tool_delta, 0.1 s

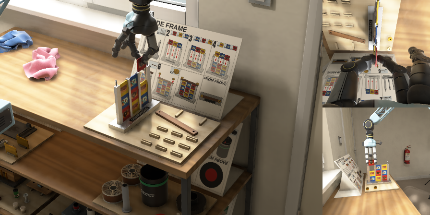R -97 847 1694, -5 100 4, -82 -6 57, 0, tips 0 -12 176, 30 96 176, 0 9 178, -30 105 172. Camera 1075, -2 53 85, 100 3 0

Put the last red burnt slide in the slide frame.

R501499512500500500500t500508496i500500500m500485493r500503498
